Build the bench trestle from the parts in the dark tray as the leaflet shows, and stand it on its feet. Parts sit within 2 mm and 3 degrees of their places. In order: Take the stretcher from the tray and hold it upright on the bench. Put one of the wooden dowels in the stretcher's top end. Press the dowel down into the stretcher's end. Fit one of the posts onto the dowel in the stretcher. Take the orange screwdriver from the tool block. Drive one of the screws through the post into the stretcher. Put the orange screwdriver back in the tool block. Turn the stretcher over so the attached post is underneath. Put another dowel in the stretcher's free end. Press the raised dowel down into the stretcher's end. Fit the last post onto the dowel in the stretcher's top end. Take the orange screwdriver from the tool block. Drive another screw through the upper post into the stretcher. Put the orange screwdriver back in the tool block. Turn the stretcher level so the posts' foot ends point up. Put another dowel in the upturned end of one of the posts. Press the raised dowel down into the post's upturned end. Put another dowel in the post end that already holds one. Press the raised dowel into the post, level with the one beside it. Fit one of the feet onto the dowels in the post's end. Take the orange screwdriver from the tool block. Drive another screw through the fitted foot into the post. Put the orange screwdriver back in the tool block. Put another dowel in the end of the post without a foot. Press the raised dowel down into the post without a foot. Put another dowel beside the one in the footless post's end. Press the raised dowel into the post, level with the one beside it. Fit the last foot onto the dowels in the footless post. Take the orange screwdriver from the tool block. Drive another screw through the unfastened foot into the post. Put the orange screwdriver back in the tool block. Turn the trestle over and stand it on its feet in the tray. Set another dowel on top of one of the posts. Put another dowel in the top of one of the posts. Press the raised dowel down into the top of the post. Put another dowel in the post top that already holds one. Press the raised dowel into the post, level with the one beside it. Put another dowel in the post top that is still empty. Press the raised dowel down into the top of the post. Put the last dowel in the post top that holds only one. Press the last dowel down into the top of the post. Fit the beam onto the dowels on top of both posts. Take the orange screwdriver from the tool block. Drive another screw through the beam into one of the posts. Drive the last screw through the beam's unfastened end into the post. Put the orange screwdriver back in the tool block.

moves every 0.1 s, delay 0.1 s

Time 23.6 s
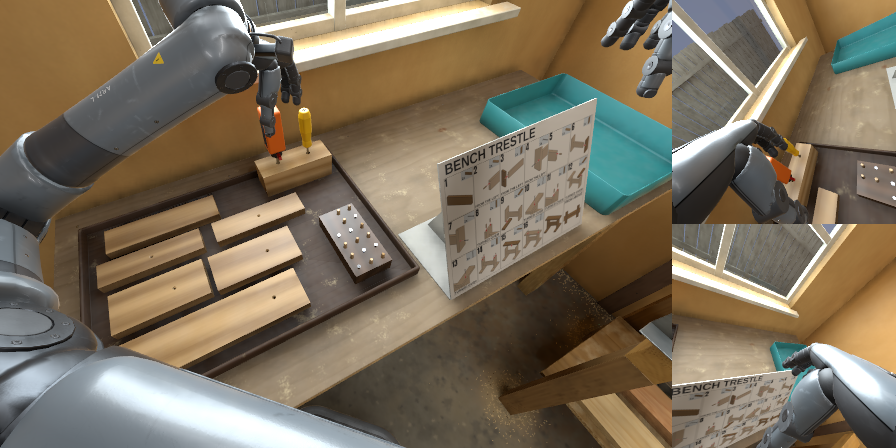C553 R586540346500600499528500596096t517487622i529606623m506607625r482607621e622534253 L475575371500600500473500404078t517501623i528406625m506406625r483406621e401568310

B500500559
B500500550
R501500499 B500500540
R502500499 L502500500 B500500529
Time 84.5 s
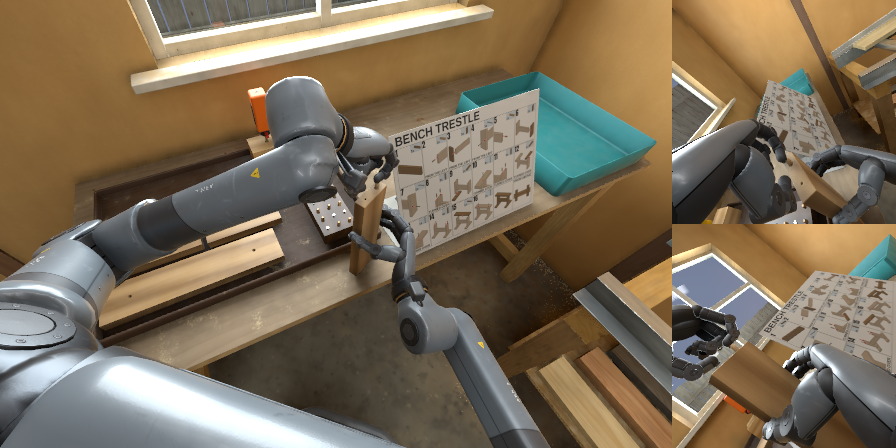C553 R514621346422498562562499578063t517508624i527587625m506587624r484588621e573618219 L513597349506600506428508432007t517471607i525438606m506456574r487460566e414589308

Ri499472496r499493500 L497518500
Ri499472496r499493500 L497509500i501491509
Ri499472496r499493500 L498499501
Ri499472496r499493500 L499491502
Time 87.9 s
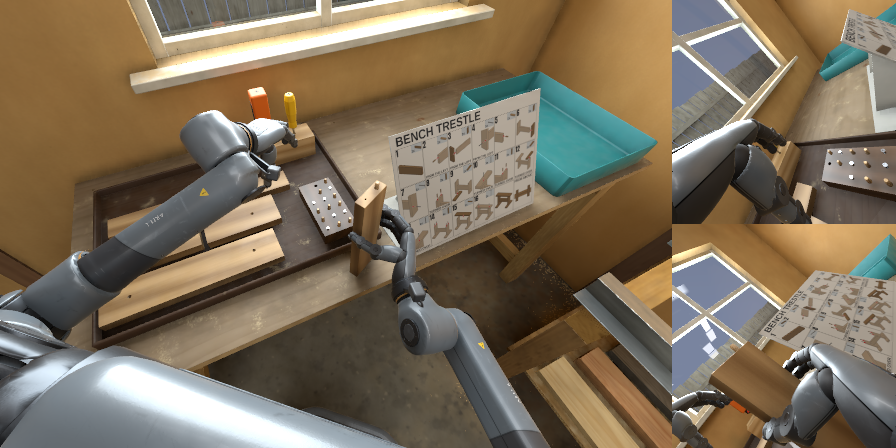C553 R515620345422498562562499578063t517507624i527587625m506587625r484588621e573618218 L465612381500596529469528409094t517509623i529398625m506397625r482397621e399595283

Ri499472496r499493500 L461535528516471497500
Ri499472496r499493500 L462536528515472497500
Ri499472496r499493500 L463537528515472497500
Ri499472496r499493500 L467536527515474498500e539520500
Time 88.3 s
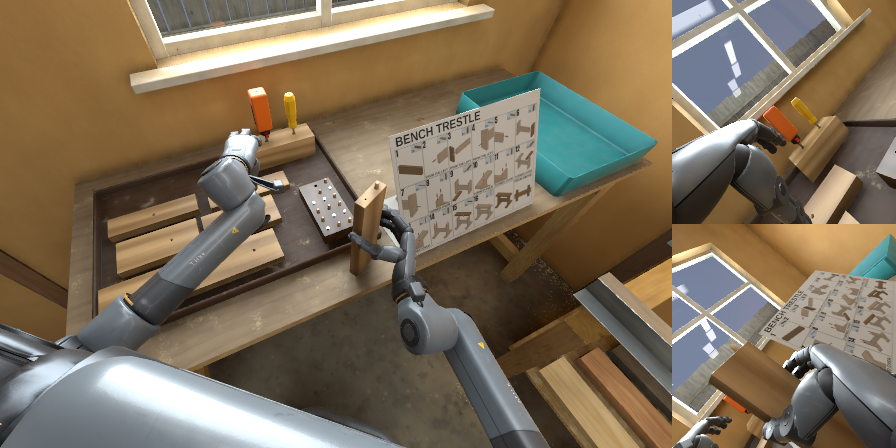C553 R515620345422498562562499578063t517507624i527587625m506587625r484588621e573618218 L447626394488587548509549413094t517509623i529398625m506397625r482397621e411608273

Ri499472496r499493500 L477529521511480498500
Ri499472496r499493500 L486517514508487499500
Ri499472496r499493500 L493508508505493499500
Ri499472496r499493500 L497504504
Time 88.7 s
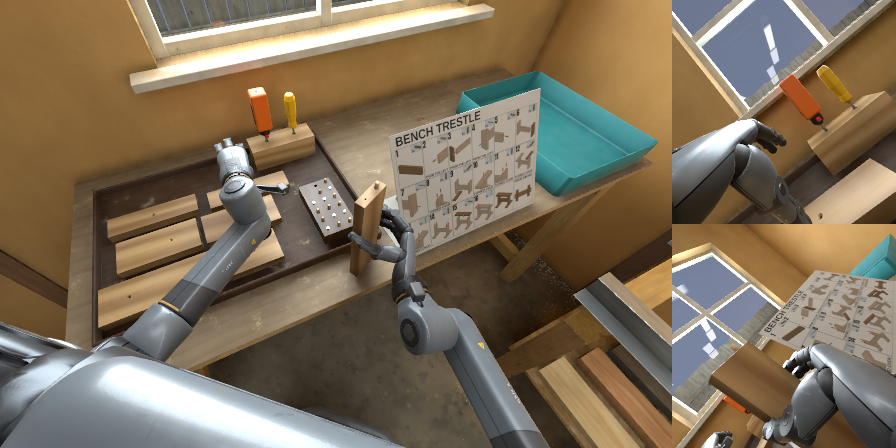C553 R514620345422498562562499578063t517507624i527587625m506587625r484588621e573618218 L437636402476580555530560426094t517509623i529398625m506397625r482397621e423614274

Ri499472496r499493500 L500501502501499500500
Ri499472496r499493500
Ri499472496r499493500
Ri499472496r499493500
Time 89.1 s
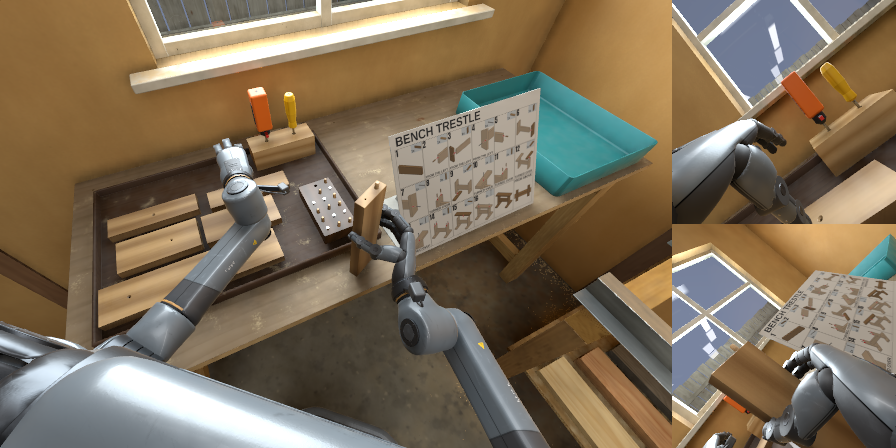C553 R514620345422498562562499578063t517507624i527587625m506587625r484588621e573618218 L436637403475579556532561428094t517509623i529398625m506397625r482397621e424614275

Ri499472496r499493500
Ri499472496r499493500
Ri499472496r499493500 L500502501
Ri499472496r499493500 L500506500
Ri499472496r499493500 L500510500500499500500
Ri499472496r499493500 L500513500
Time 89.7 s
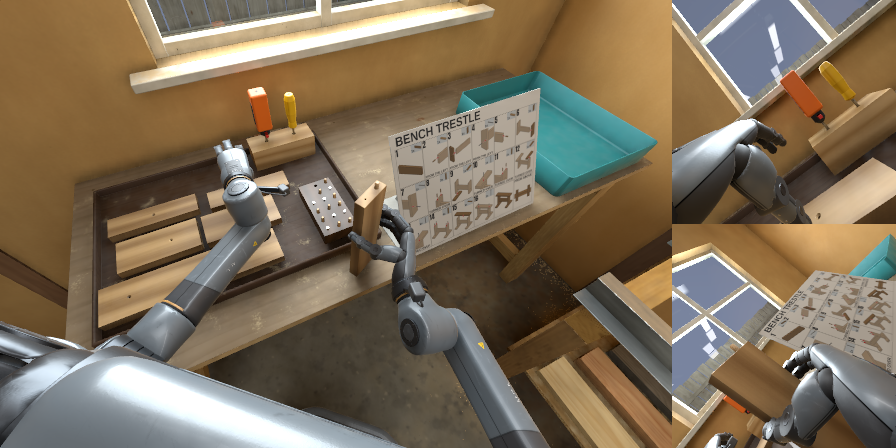C553 R514620345422498562562499578063t517507624i527587625m506587625r484588621e573618218 L436638403475579556532561428094t517509623i529398625m506397625r482397621e424614275

Ri499472496r499493500 L501513500
Ri499472496r499493500 L501511500
Ri499472496r499493500 L500510501
Rt503548487i499472496r499493500 L500507501
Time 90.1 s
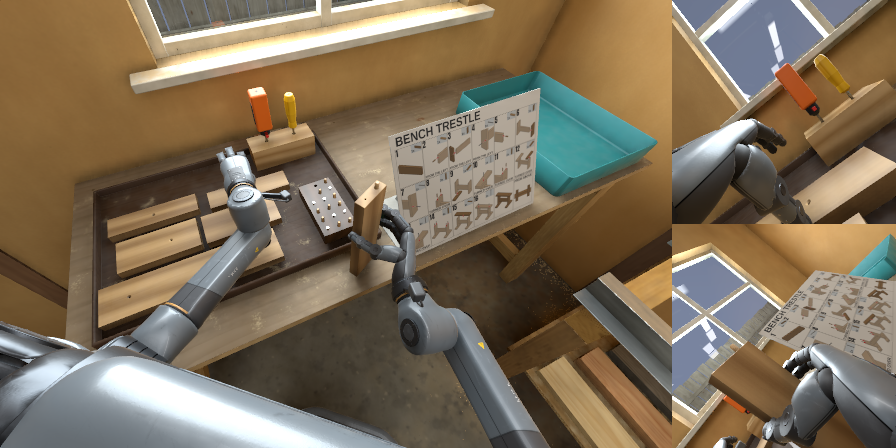C553 R514620345422498562562499578063t517507624i527587625m506587625r484588621e573618218 L436643402475579556533561428094t517509623i529398625m506397625r482397621e425615275

Ri499472496r499493500 L500505501
Ri499472496r499493500 L499503503
Ri499472496r499493500 L498502506
Ri499472496r499493500 L496501509
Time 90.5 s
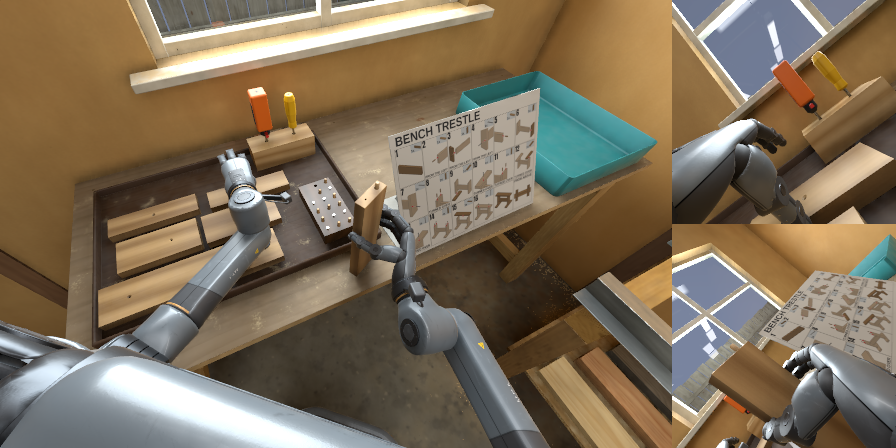C553 R514620346422498562562499578063t517507624i527587625m506587625r484588621e573618218 L436645403475579556533561428095t517510623i529398625m506397625r482397621e425615276

Ri499472496r499493500 L495501509
Ri499472496r499493500 L495501510
Ri499472496r499493500 L496500510
Ri499472496r499493500
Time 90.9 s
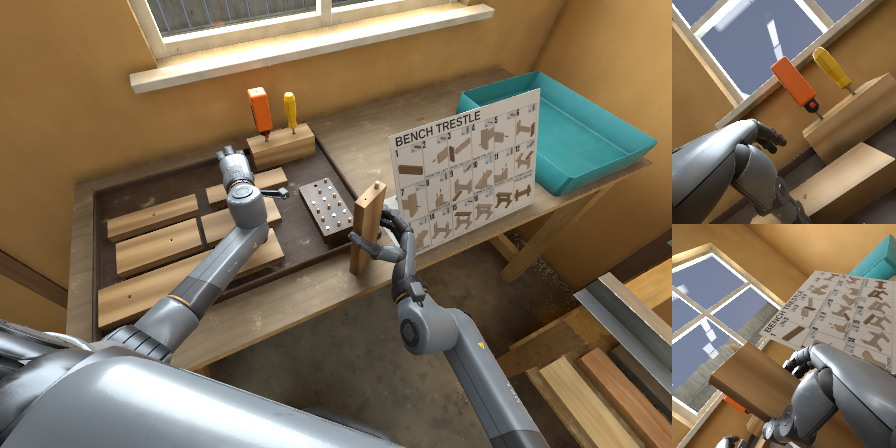C553 R514620345422498562562499578063t517507624i527587625m506587625r484588621e573618218 L434645406475579556533561428096t517510623i529398625m506397625r482397621e426614278

Ri499472496r499493500 L499499502t500498501
Ri499472496r499493500 L500491500
Ri499472496r499493500 L501481499
Ri499472496r499493500 L501470499
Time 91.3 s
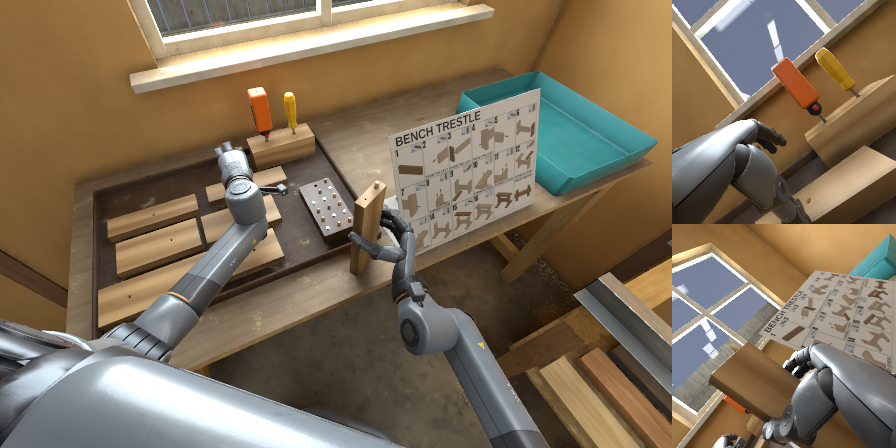C553 R514620345422498562562499578063t517507624i527587625m506587625r484588621e573618218 L434643407475579556533561428094t517509623i529398625m506397625r482397621e426613279

Ri499472496r499493500 L501462500t500501500e495498501
Ri499472496r499493500 L501458500e494497504
Ri499472496r499493500 L500459500e496497505
Ri499472496r499493500 L500458500e497496507
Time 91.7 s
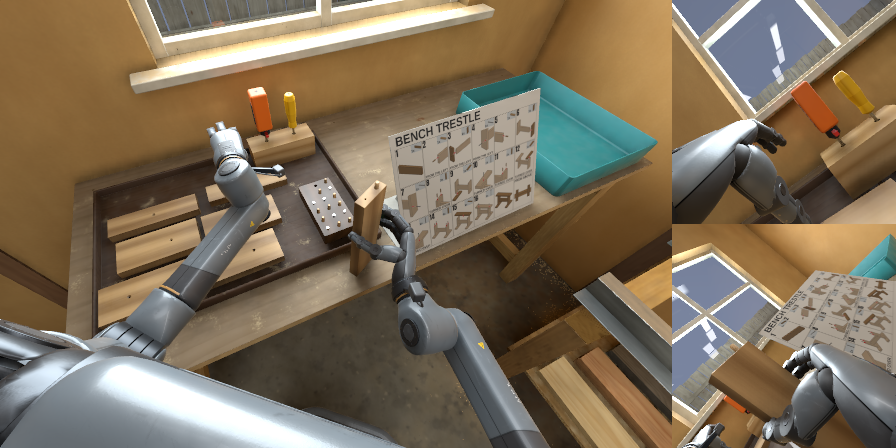C553 R514620345422498562562499578063t517507624i527587625m506587625r484588621e573618218 L434628407475579556533561428094t517508623i529398625m506397625r482397621e424613279

Ri499472496r499493500 L500463500e498496508
Ri499472496r499493500 L501478500e499497505
Ri499472496r499493500 L500493501e500499503
Ri499472496r499493500 Le500500501
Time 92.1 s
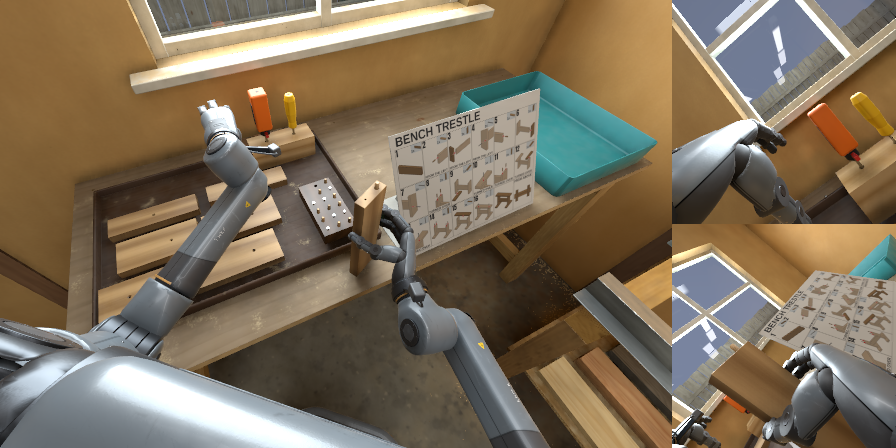C553 R514621345422498562562499578063t517507624i527587625m506587625r484588621e573618218 L434613407475579556533561428095t517509623i529398625m506397625r482397621e423612282

Ri499472496r499493500
Ri499472496r499493500 L500503498
Ri499472496r499493500 L502511486
Ri499472496r499493500 L504520473
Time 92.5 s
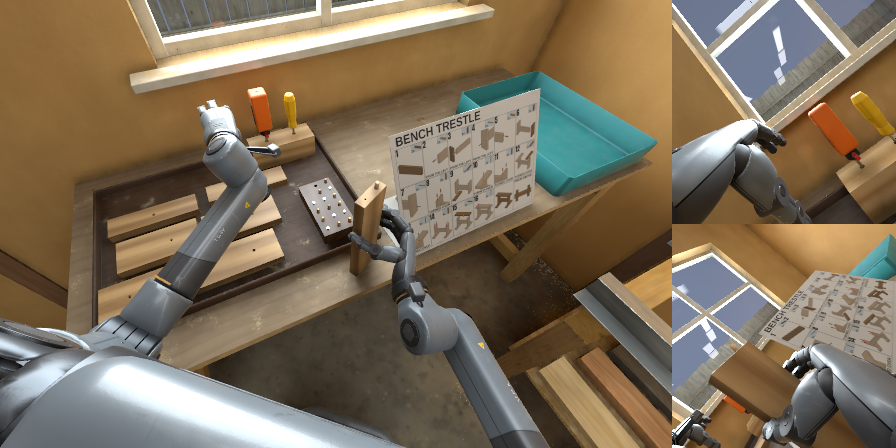C553 R514620345422498562562499578063t517507624i527587625m506587625r484588621e573618218 L434613406474579556533561428095t517509623i529398625m506397625r482397621e423612281

Ri499472496r499493500 L504528461500499500500
Ri499472496r499493500 L505533454e495507454
Ri499472496r499493500 L505535453e493503453
Ri499472496r499493500 L505534455
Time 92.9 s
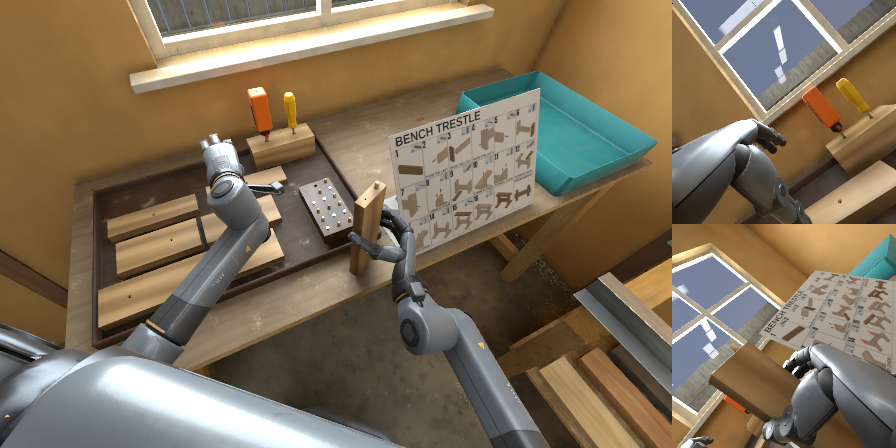C553 R514620345422498562562499578063t517507624i527587625m506587625r484588621e573618218 L436625388474579556533561429095t517509623i529398625m506397625r482397621e421615265

Ri499472496r499493500 L504526466
Ri499472496r499493500 L503516479
Ri499472496r499493500 L501510489
Ri499472496r499493500 L500505496
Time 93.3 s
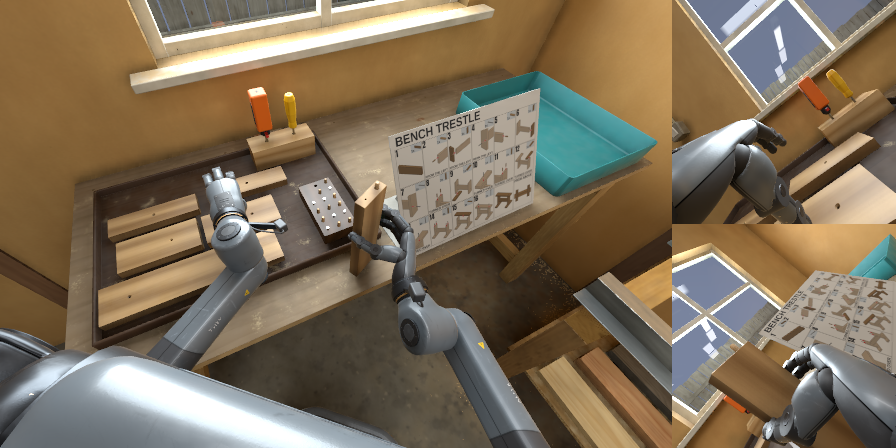C553 R514620345422498562562499578063t517507624i527587625m506587625r484587621e573618218 L438635375474579556533561429095t517509623i529398625m506397625r482397621e420615251

Ri499472496r498493500 L500502499
Ri499472496r498493500
Ri499472496r498493500
Ri499472496r498493500
Ri499472496r498493500
Ri499472496r498493500
Ri499472496r498493500 L500502501
Ri499472496r498493500 L501507501
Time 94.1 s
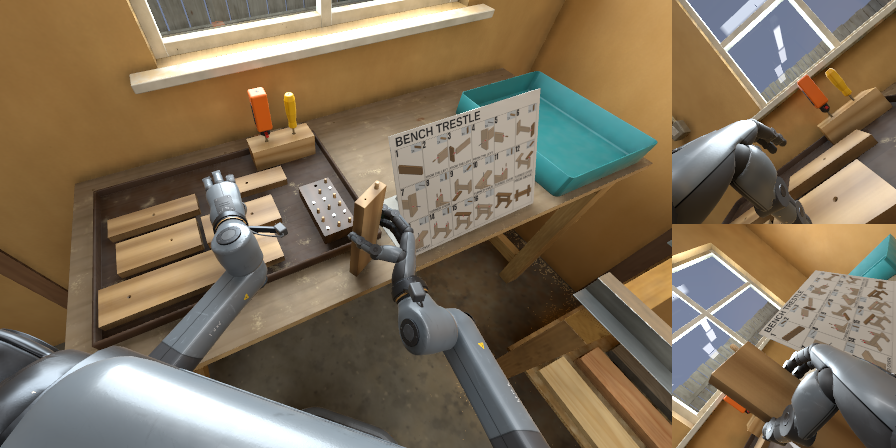C553 R514620345422498562562499578063t517507624i527587625m506587625r484588621e573618218 L437636374474579556533561428095t517509623i529398625m506397625r482397621e420615249

Ri499472496r498493500 L501511501
Ri499472496r498493500 L500514500
Ri499472496r498493500 L500513500
Ri499472496r498493500 L501513500
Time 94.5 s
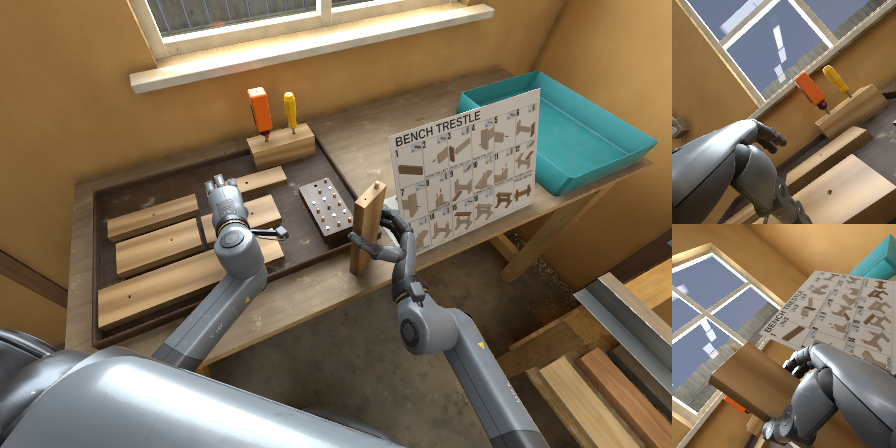C553 R514620345422498562562499578063t517507624i527587625m506587625r484588621e573618218 L438639374474579556534561429095t517509623i529398625m506397625r482397621e420615249

Ri499472496r498493500 L501510501
Ri499472496r498493500 L500508501
Ri499472496r498493500 L500505501
Ri499472496r498493500 L499503502
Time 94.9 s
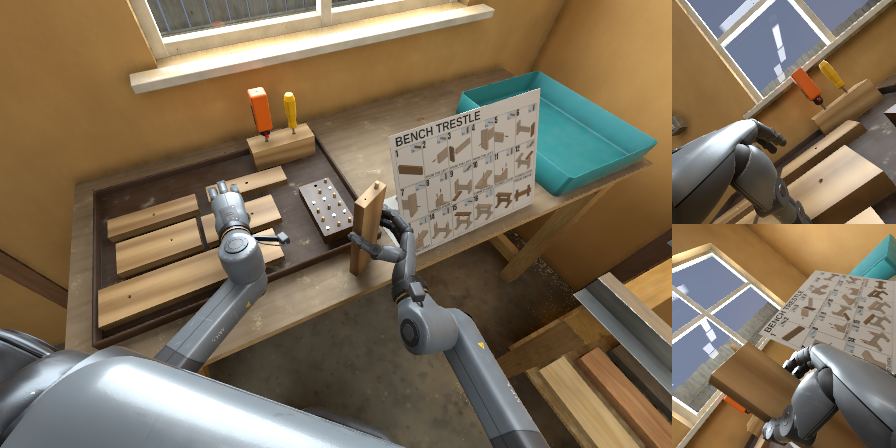C553 R514620345422498562562499578063t517507624i527587625m506587625r484588621e573618218 L438644374474579556533561428095t517509623i529398625m506397625r482397621e421615249

Ri499472496r498493500 L498502504
Ri499472496r498493500 L497501506
Ri499472496r498493500 L497501506t500498501
Ri499472496r498493500 L499501505
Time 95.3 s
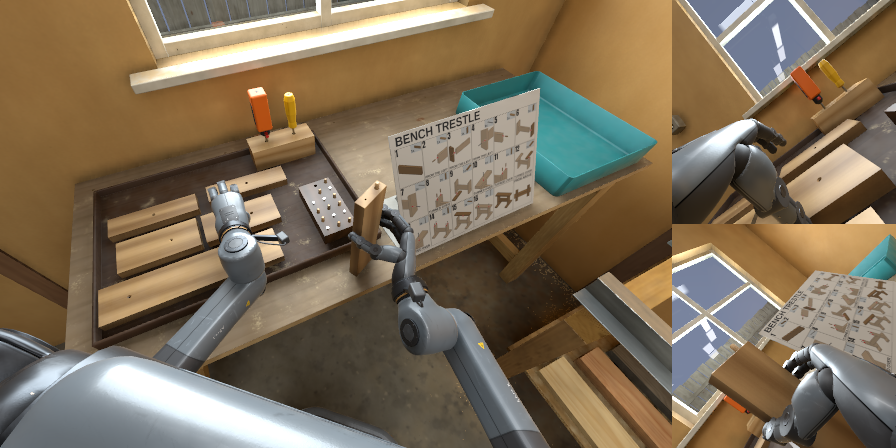C553 R514620346422498562562499578063t517507624i527587625m506587625r484588621e573618218 L437644374474579555534561428096t517510623i529398625m506397625r482397621e421615250

Ri499472496r498493500 L500499502
Ri499472496r498493500 L500491500
Ri499472496r498493500 L500484500499500499500i500499500m500499500r500499500e496498500
Ri499472496r498493500 L499490502493500497500t500501500
